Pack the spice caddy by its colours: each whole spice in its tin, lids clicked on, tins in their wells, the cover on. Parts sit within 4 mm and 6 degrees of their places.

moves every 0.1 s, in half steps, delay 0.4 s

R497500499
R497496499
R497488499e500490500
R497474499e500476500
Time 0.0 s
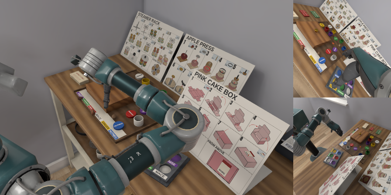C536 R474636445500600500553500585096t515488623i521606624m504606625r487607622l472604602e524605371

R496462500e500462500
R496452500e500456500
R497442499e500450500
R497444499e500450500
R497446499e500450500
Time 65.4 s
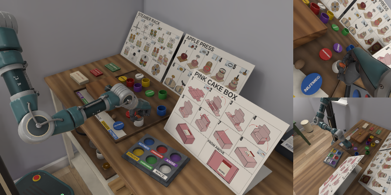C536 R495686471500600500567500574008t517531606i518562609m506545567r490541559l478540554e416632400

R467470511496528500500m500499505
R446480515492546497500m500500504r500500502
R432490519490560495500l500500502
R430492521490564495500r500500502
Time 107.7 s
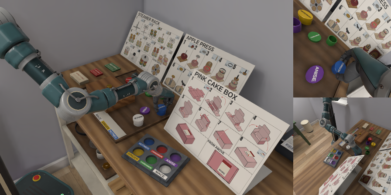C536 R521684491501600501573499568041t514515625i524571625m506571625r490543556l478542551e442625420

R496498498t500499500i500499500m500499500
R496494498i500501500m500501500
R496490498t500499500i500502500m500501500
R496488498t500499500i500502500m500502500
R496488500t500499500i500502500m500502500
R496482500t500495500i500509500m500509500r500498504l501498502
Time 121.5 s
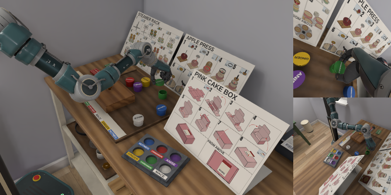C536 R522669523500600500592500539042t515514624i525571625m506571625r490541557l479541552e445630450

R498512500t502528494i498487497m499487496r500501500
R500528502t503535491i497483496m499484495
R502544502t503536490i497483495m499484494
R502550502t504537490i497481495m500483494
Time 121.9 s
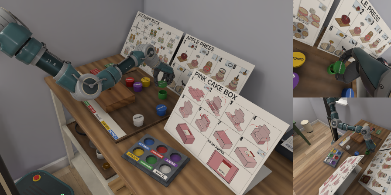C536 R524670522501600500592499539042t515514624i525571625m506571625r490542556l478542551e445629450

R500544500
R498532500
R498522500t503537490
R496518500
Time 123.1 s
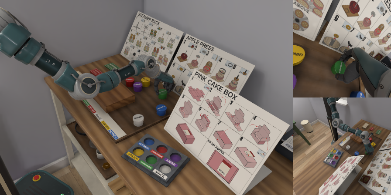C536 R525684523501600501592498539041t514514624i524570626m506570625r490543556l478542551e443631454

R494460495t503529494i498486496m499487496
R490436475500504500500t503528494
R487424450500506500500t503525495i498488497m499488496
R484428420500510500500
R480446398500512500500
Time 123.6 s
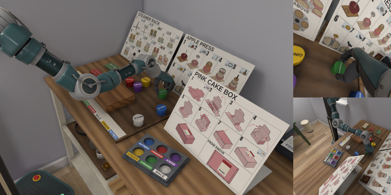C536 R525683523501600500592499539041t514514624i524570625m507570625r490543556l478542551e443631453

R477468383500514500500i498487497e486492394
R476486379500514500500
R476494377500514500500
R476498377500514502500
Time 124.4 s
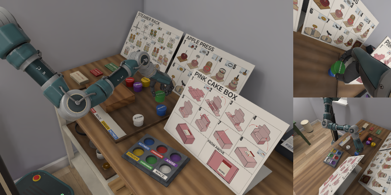C536 R519666490502600501596498526042t515514624i524571626m506571626r490543556l478542551e439629422

R476500377500516500500
R478500377500516500500t501524495
R478500377500514500500
R478502379498514500500
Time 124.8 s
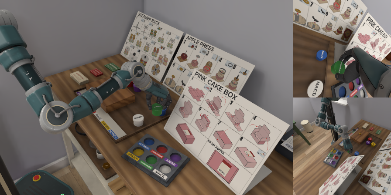C536 R515666466501600500599499517042t515514624i524571626m506571626r490543556l478542551e429628405

R477510385498514500500
R480518396498512500500
R483518422500510502500e468490479
R491512451
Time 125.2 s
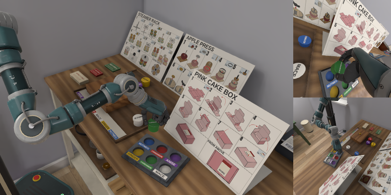C536 R510666438501600501600499505042t515514624i524571626m506571626r490543556l478542551e412627392

R496506478500504500500
hold
hold
R498498504498500500500
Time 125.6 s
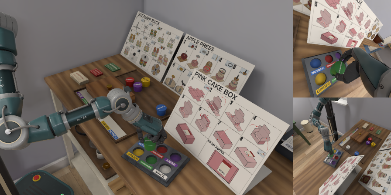C536 R506669419501600500600499497042t515514624i524571626m506571626r490543556l478542551e404626388

hold
hold
R502508502
R504520502498500500500
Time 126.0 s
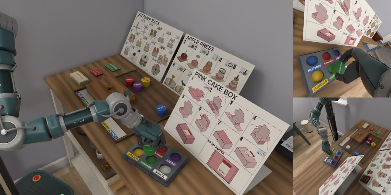C536 R506670417501600500600499496042t515514624i524571626m506571626r490543556l478542551e404626388

R508536503496500500500
R510544503494500497500
R506542503
R502528502
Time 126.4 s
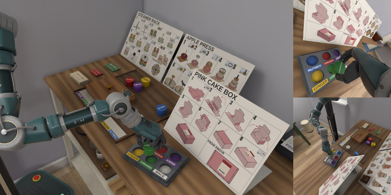C536 R507671417501600500600499496042t515514624i524571626m506571626r490543556l478542551e404626388

R498514502
hold
hold
hold
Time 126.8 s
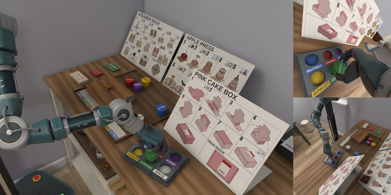C536 R508678417502600497600498496042t515514624i524571626m506571626r490543556l478542551e405628391

hold
hold
hold
R500498502
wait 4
R498502500
R498506500
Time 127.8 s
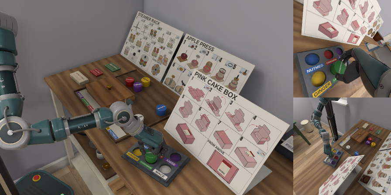C536 R509680417502600497600498496042t515514624i524571626m506571626r490543556l478542551e405629391

R498512502
R500516502
R500518502
R500512502
R498504502
hold
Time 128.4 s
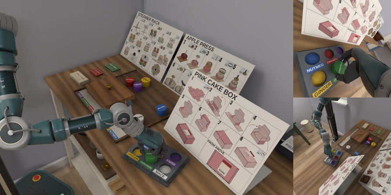C536 R508682417502600497600498496042t515514624i524571626m506571626r490543556l478542551e404630392

hold
hold
Rt500512499i499493499m501494499
Rt499500500i500499500m500499500
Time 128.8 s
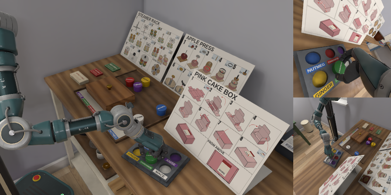C536 R509684417502600497600498496042t515514624i524571626m506571626r490543556l478542551e404630392

Rt500499500i500501500m500501500
Rt501499500i500502500m499502500
Rt501499500i500503500m500502500
Rt500498500i500503500m500503500
Rt500494500i500510500m500510500r500499502l500498503
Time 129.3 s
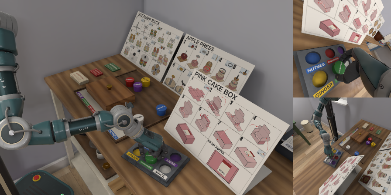C536 R509684417502600497600498496045t514512624i525572626m506571626r490543556l478542551e404630392

Ri499511500m500511500r500498506l500499503
Rt500498500m500508499l501498506
Rt500502500l501500504
Rr500500502l500500503
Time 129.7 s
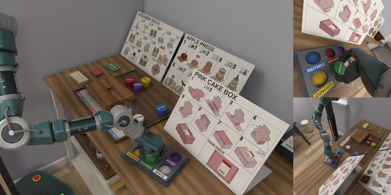C536 R509684417502600497600498496053t514509624i525577626m506577626r490542557l478541551e404630392

R498496502r500500502l500500502
R498488504r500500502
R497472506r500500502
R491462529r500500502l500500501
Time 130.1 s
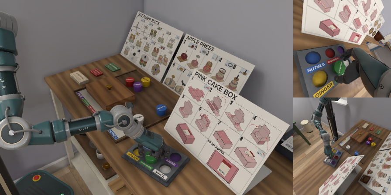C536 R509684417502600497600498496062t515508624i524585626m506585625r490541562l478540557e404630392

R481464572
R469472610502500500500l500499501
R466478627l501499501e517526534
R463482629502500502500
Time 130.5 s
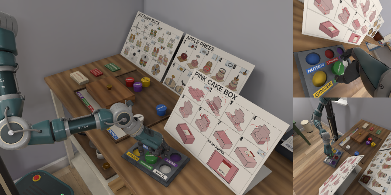C536 R508680419502600497600498496061t515509624i524585626m506585625r490541565l478540559e404630392

R463484629
R464482627
R464482625504500500500
R470484606
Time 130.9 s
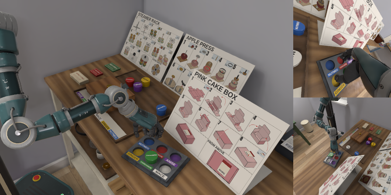C536 R502675442502600498600498496061t515509624i524585626m506585625r490541566l479539560e407635398

R479488576
R488494543
hold
hold
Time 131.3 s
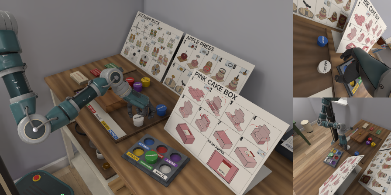C536 R496672464501600500600499496061t515509624i524585626m506585625r490541566l479539560e410640407

R498498500
hold
R498500500
R496512500
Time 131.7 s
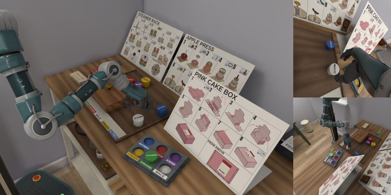C536 R494671472501600500600499496061t515509624i524585626m506585625r490541566l479539560e413642413

R496528500
R496548500
R496558500
R496552500
R496536500e494500497
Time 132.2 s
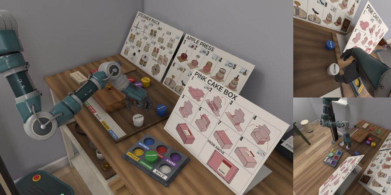C536 R494672472501600500600499496061t515509624i524585626m506585625r490541566l479539560e412643414

R496518500e500498496
Re500498498
hold
hold
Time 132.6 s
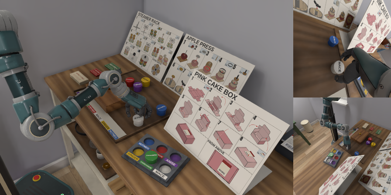C536 R494683472501600500600499496061t515509624i524585626m506585625r490541566l479539560e409644414

hold
Rt500505500i500497500m501495500
hold
Rt500505500i500496500m500495500
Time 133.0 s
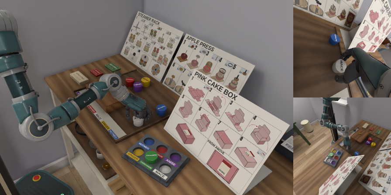C536 R493684472501600500600499496061t515509624i524585626m506585625r490541566l479539560e409644414

Rt500504500i500496500m500495500
Rt500504500i500496500m500495500
Rt500504500i500495500m500495500
Rt500499500i500495500m499500500
Ri500494500m500501500
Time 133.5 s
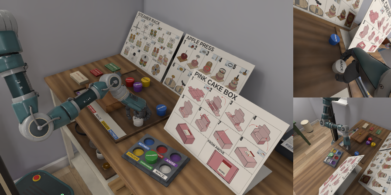C536 R493684472501600500600499496052t515514624i524582626m506579625r490541566l479539560e409644414

Ri500494500
Rt501505499i500498499m500498499
Rt501515498i500496498m500494498r500500498l500500498
Rt502522496i499492498m500490498r500500497l500500497
